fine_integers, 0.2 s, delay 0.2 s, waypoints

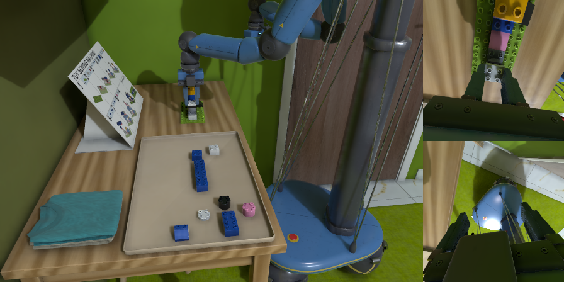R 325 -266 158, 0 1 -100, -63 -78 0, 94. L 527 56 73, 1 0 -100, -95 -30 -1, 31. Base. Camera 194 1153 574, 20 -84 -51, -98 -22 -2
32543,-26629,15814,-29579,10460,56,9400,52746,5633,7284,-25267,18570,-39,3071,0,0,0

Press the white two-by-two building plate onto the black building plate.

32628,-26607,15769,-29628,10400,97,9400,52694,5709,6654,-25323,18474,32,72,44,3,-2
